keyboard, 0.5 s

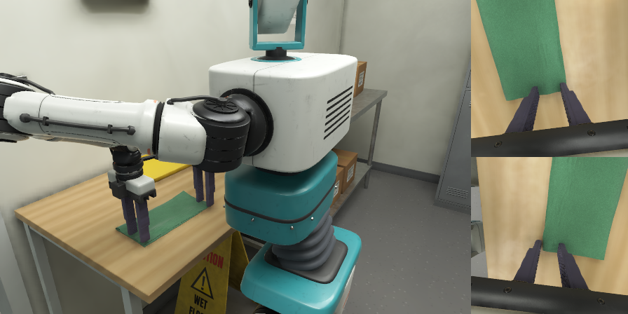R -97 513 897, 0 100 0, -77 0 63, 32. L -255 512 727, 1 100 -1, 78 -1 -63, 42. Base. Camera 536, 0 38 92, 100 1 0

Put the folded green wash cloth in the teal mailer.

R> a15 r37 s5 e14 z10 L> a4 r45 s17 q2
